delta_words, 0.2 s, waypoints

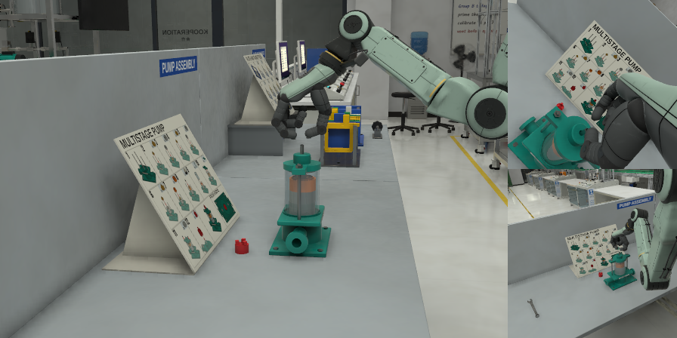R 99 215 1379, 0 100 0, -100 0 -6, 6, tips 22 39 128, 24 75 131, 8 53 90, -14 49 80. Base. Camera 448, 0 20 98, 100 1 0

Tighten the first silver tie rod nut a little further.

R left 3 down 2 near 15 ccw 9 open 1t500500500i500500499m500500500r500500500 B500500500
